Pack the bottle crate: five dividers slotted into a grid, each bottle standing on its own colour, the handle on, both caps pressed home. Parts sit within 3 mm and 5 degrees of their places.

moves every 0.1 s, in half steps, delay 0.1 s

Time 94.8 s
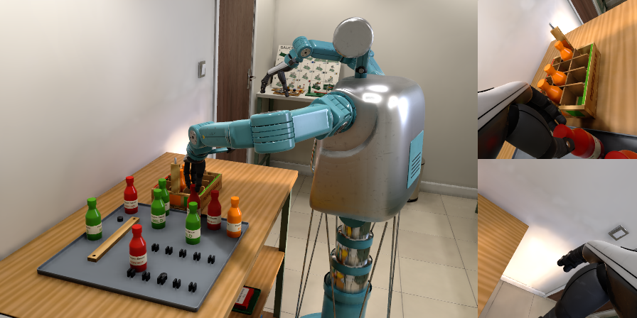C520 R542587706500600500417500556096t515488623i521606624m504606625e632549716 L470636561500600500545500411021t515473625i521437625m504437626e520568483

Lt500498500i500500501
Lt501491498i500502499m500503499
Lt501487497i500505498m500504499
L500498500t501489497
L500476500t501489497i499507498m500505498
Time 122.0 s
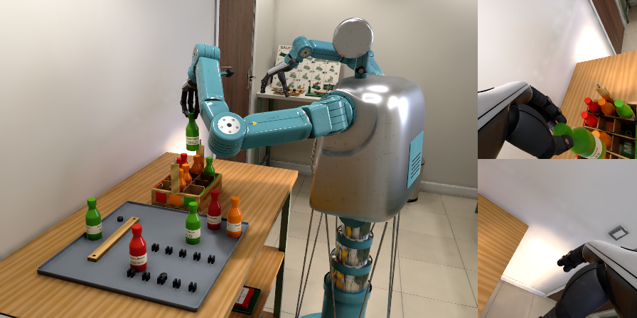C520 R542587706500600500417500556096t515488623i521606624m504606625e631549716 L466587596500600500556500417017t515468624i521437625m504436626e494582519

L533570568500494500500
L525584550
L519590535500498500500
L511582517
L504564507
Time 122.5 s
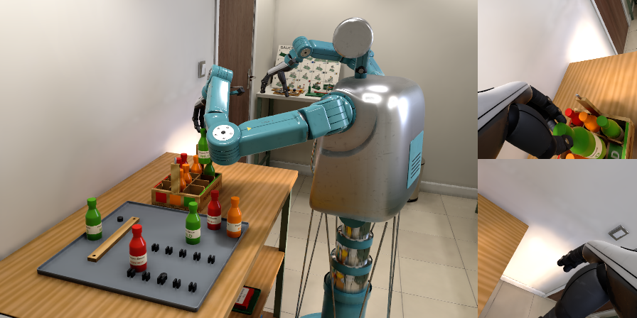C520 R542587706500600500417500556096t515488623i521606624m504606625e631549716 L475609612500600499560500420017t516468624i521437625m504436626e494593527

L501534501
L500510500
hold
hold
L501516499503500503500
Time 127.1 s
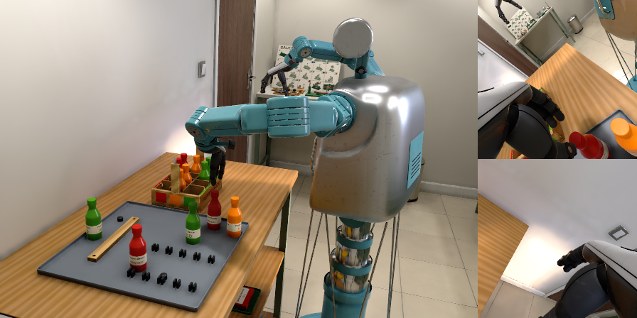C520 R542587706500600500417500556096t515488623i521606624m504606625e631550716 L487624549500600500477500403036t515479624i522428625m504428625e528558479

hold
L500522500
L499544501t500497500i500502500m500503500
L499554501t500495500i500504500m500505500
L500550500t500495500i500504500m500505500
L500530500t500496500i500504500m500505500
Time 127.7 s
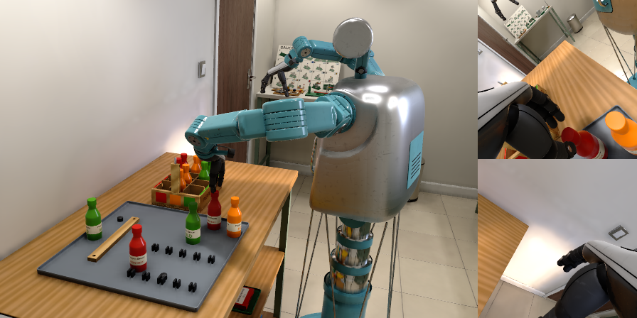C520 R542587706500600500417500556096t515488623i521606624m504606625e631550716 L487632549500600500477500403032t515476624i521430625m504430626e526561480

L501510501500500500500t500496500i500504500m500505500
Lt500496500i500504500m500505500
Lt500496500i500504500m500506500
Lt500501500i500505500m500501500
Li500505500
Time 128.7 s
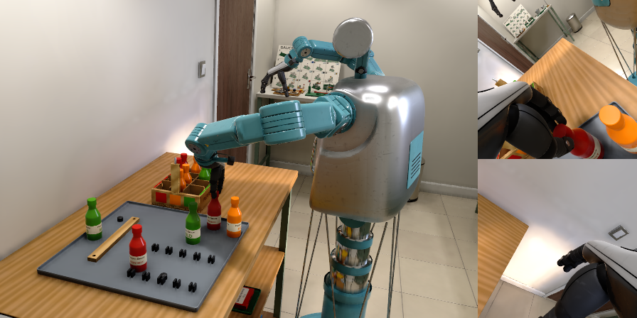C520 R542587706500600500417500556096t515488623i521606624m504606625e631550716 L487636550500600500477500403017t516470624i521438625m503438626e525562480

L499476501t501486496i500508497
L497448503500498500500
L494418508500496500500i499508498
L490400515500494500500t500484495i499509497m500507497
L482394525500490500500t500482495i499510497m500508497
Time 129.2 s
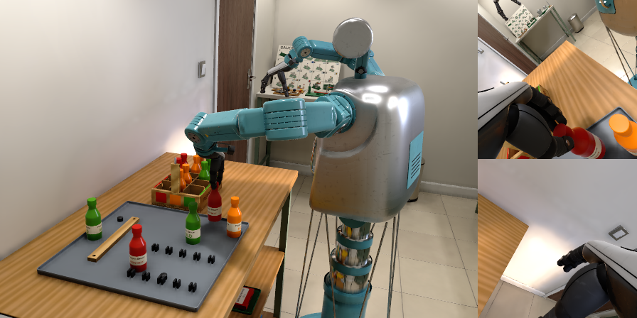C520 R542587706500600500417500556096t515488623i521606624m504606625e631550716 L486626550500600500479500402017t516470624i521438625m504438626e527559480

L476396536500486500500t501482494i499511496
L466404548500480500500
L460414559500474500500
L451428568501470499500t500482494e410602570
L445440576501466499500e405590597
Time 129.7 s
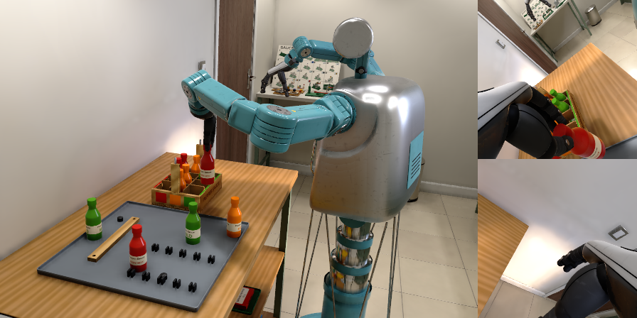C520 R542587706500600500417500556096t515488623i521606624m504606625e631549716 L478598563500600500497500400017t516470624i521438625m503438626e513575489

L442450584500464500500e413554609
L442460590499462501500e425524611
L439468593499462501500e440504605
L437478591499462501500e453492599
L437498591499462501500e466492587
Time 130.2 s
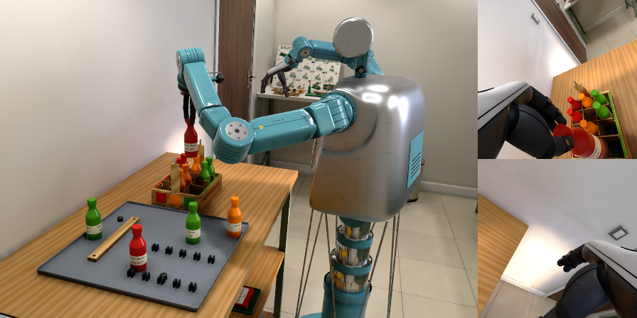C520 R542587706500600500417500556096t515488623i521606624m504606625e631549716 L464587583501600500526499404017t515470624i521438625m503438626e497582512

L439520590500462503500
L445548579500466503500
L455574564500472503500
L469596543500480503500
L479604528501488501500
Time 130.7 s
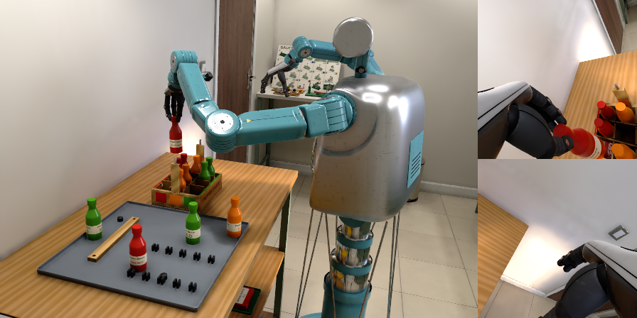C520 R542587706500600500417500556096t515488623i521606624m504606625e631549716 L449594604502600499555498417017t515470624i521438625m503438626e491583531

L488596514501494501500
L496576504
L499542499
hold
hold
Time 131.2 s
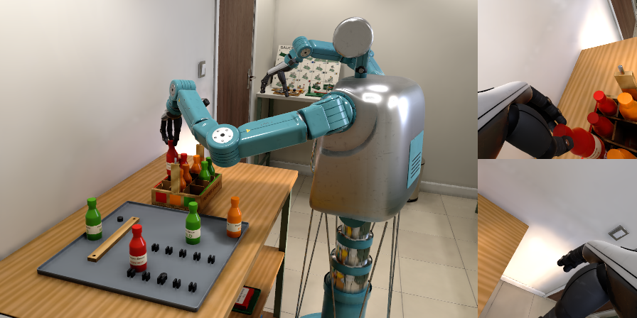C520 R542587706500600500417500556096t515488623i521606624m504606625e632549716 L446615608501600500560499420017t515470624i521438625m503438626e493593531

Lt499482494m501509496
L501502501
L501514501499500501500
L503532500497500503500
L503548500
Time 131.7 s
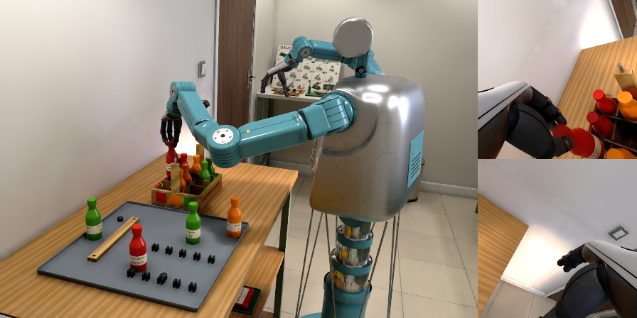C520 R542587706500600500417500556096t515488623i521606624m504606625e632549716 L446616608501600500560499420017t515470624i521438625m504438626e493593530

L500558500
L500562500
L500560500
L500546500
L500530500t500487496i500508498m501507497
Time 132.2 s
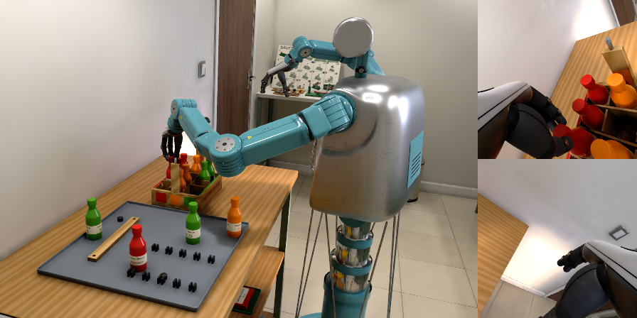C520 R542587706500600500417500556096t515488623i521606624m504606625e632549716 L446631608500600499560499420017t515470624i521438625m504438626e496600529

L500516500t500495499i500503499m500502499
Lt500501500i500499500m500499500
Lt500501500i500498500
Lt500501500i500498500m500498500
Lt500502500i500497500m500497500
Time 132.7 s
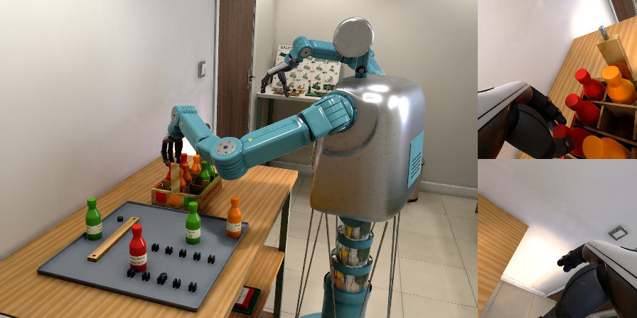C520 R542587706500600500417500556096t515488623i521606624m504606625e632549716 L446635608500600499560499420020t515472624i521437625m504437626e497601529

Lt500505500i500494500m500492500
Lt500506500i500494500
Lt500504500m500496500
L500500500e499492496
Le493478490
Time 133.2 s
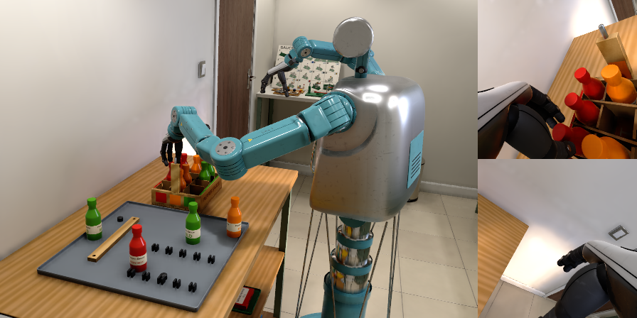C520 R542587706500600500417500556096t515488623i521606624m504606625e632549716 L446636608500600499560499420033t515477624i521430625m504429626e497601528

Lt501500500e489464485
Le489458485
Le491458487
Le490458490
Le492458491
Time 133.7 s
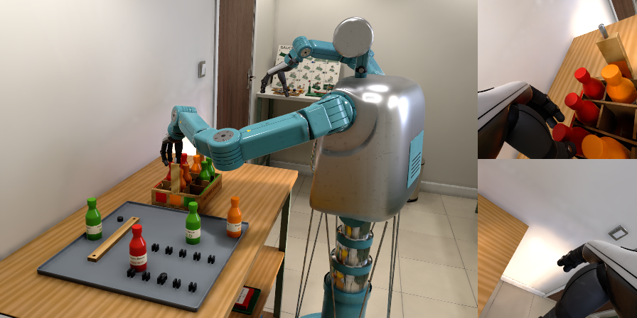C520 R542587706500600500417500556096t515488623i521606624m504606625e632549716 L446636608500600498560499420033t515478624i521430625m504429626e494593526

Le493460496
Le494460497
Le494460497
Le494460500
hold
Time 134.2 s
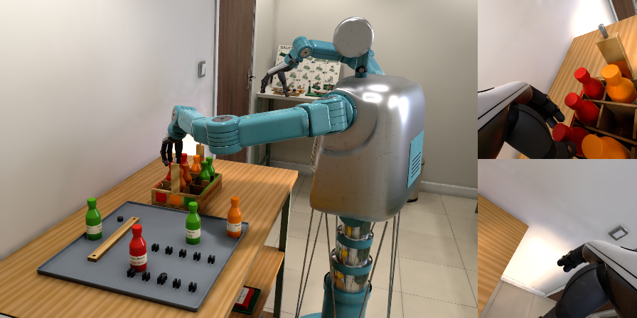C520 R542587706500600500417500556096t515488623i521606624m504606625e632549716 L446636608500600499560499420033t515478624i521430625m504429626e492582524

hold
hold
hold
L500482500e500486497
L503462497t500501500i500498500m501499499
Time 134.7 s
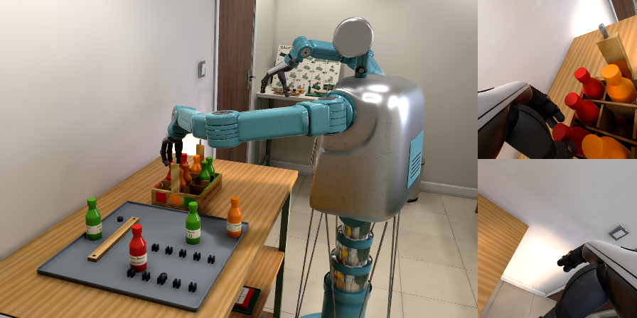C520 R542587706500600500417500556096t515488623i521606624m504606625e632549716 L446635608500600499560499420033t515478624i521430625m504429626e492579524

L516448479500506500500
L534444457500512500500
L550454437500518500500m500499500
L559472426500522500500
L564486422500524500500
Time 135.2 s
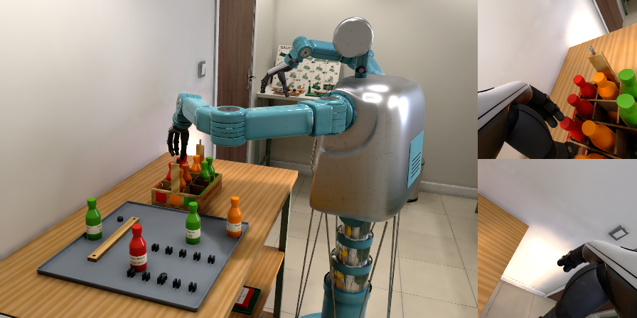C520 R542587706500600500417500556096t515488623i521606624m504606625e632549716 L454623598499600499552500415035t515478624i521428625m504428625e495574514

L565494420500524497500
L567500419500524497500
L567504419500524497500
L565504417499524499500
L565504417499524499500
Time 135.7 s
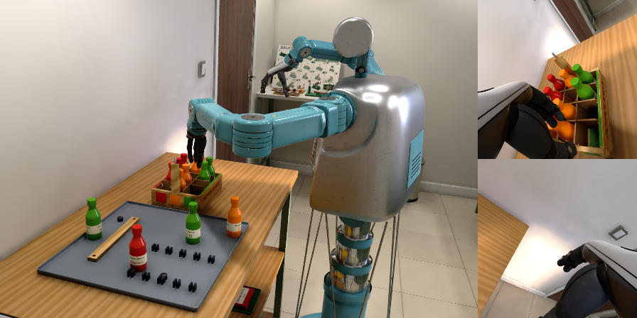C520 R542587706500600500417500556096t515488623i521606624m504606625e632549716 L471622577499600500533500405036t515478624i521428625m504428625e510573492

L567506419500524497500
L567506419500524497500e581494443
L565506417500524497500e584502449
L565504417500524497500e588504456
L565504420501524499500e588498465
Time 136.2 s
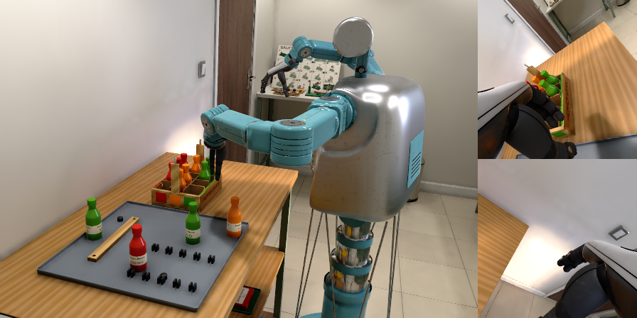C520 R542587706500600500417500556096t515488623i521606624m504606625e632549716 L490623553499600500510500400036t515478624i521428625m504428625e536572474

L564506422499522499500e586498472
L552504435499518499500
L539504450499514499500
L521504472499510499500
L507502490
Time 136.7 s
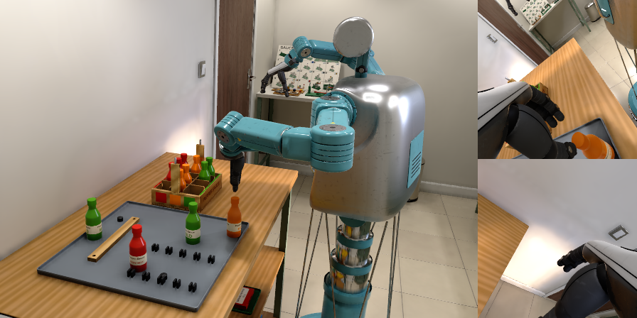C520 R542587706500600500417500556096t515488623i521606624m504606625e632549716 L502624539499600500495500400036t515478624i521428625m504428625e551572470

hold
L500500500
L500504500
L499522501
L497542503501498499500t500497500i500502500m500502500
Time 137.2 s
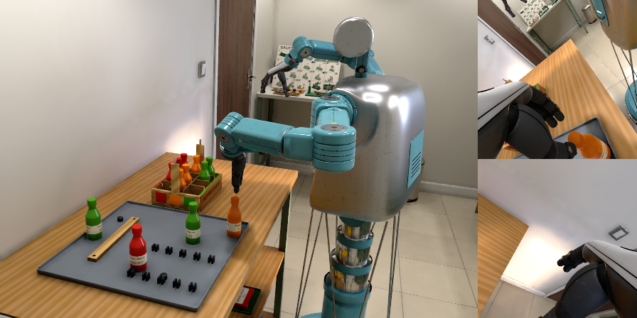C520 R542587706500600500417500556096t515488623i521606624m504606625e632549716 L502626539500600500494500400036t515478624i521428625m504428625e552571469

L497552503t500495500i500504500m500504500
L499550501m500504500
L500530500t500496500i500504500m500504500
L501510499t500496500i500504500m500504500
Lt500496500i500504500m500504500
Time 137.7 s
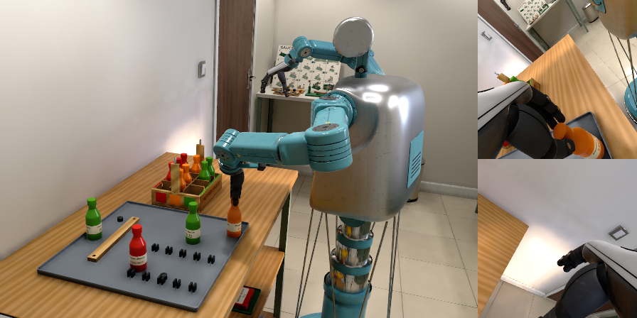C520 R542587706500600500417500556096t515488623i521606624m504606625e632549716 L502636539501600500495500400026t515473624i521432625m504433625e550571470

Lt500496500i500504500m500504500
Lt500496500i500504500m500505500
Lt500501500i500502500m500499500
Lt500494498i500503499m500501499
Lt501486496i500507498m500503498
Lt501484495i500508497m500505498
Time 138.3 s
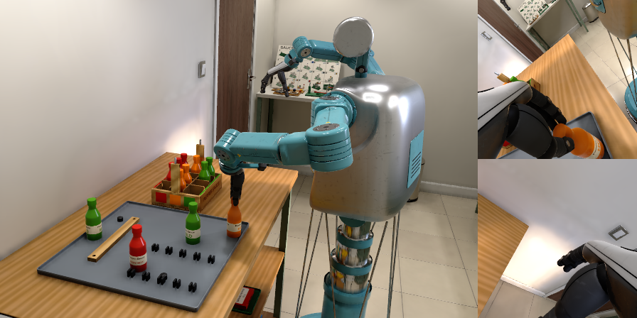C520 R542587706500600500417500556096t515488623i521606624m504606625e632549716 L502636539501600500495500400020t515471625i521437625m504435625e550571470

Lt501488497i499506498m500504499
Li499507498m500505499
hold
L499498501
hold
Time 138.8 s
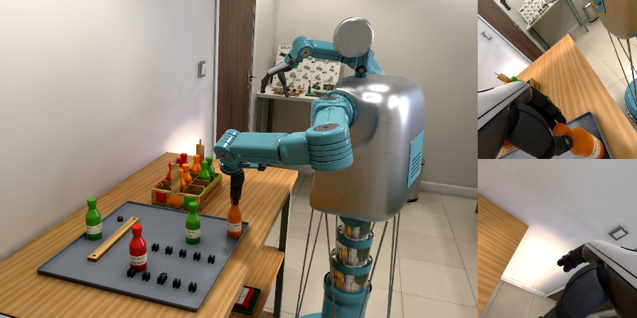C520 R542587706500600500417500556096t515488623i521606624m504606625e632549716 L502636539501600500495500400017t515469624i521437625m504436625e550571470

hold
hold
L501476501
L497452506
L485438528499494501500e484504504
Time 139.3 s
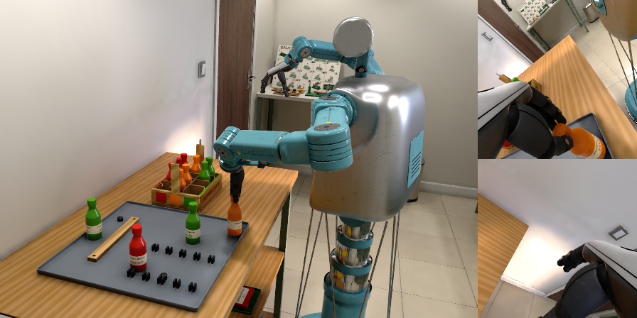C520 R542587706500600500417500556096t515488623i521606624m504606625e632549716 L502632539501600500495500400017t515469624i521437625m504436625e550571470

L473434553500490500500t501488497i500508498m500505498
L462438574500486500500t501486495i500509497m500506497
L457448583500484500500t501484495i500510497
L457456586500484500500t501483494i499511496m501506497
L456460588501484499500m501506498
